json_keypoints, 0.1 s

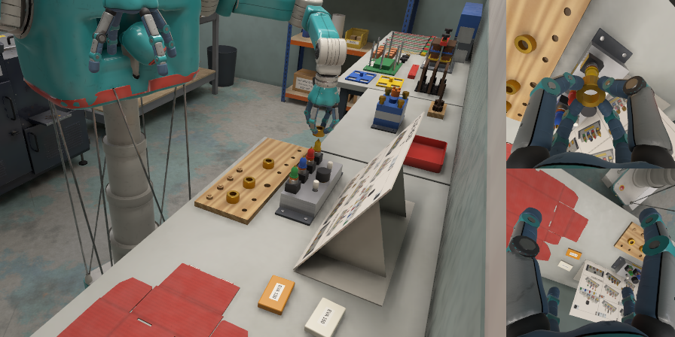R 417 -199 1242, 0 0 -100, 0 100 0, 126, tips 0 -73 123, 72 0 123, 0 72 123, -72 0 123. L 438 360 960, 0 0 -100, -9 100 0, 27, tips 0 20 123, 20 0 123, 0 -21 123, -21 0 122. Base. Camera 1009 -571 1434, -57 65 -50, 73 68 6
{"right": {"points": [416.8, -199.1, 1361.6, 416.5, -272.1, 1241.5, 416.5, -126.0, 1241.6], "thumb": [0.0, -72.5, 123.2], "index": [72.4, 0.0, 123.3], "middle": [0.0, 72.4, 123.3], "ring": [-72.4, 0.0, 123.3]}, "left": {"points": [438.3, 360.2, 1079.7, 436.4, 383.7, 959.6, 440.5, 336.6, 959.7], "thumb": [0.0, 19.8, 123.0], "index": [19.6, 0.0, 123.3], "middle": [0.0, -20.8, 123.1], "ring": [-21.2, 0.0, 122.5]}, "base": [0.0, 0.0, 0.000]}

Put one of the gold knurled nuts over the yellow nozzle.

{"right": {"points": [416.4, -199.1, 1361.7, 416.3, -272.1, 1241.6, 416.3, -126.0, 1241.7]}, "left": {"points": [440.4, 361.5, 1075.5, 435.4, 376.1, 955.3, 447.1, 345.6, 955.6], "thumb": [0.0, 5.0, 116.0], "index": [-1.2, 0.0, 112.4], "middle": [0.0, 0.0, 112.3], "ring": [-2.4, 0.0, 113.5]}, "base": [-0.1, 0.0, 0.000]}
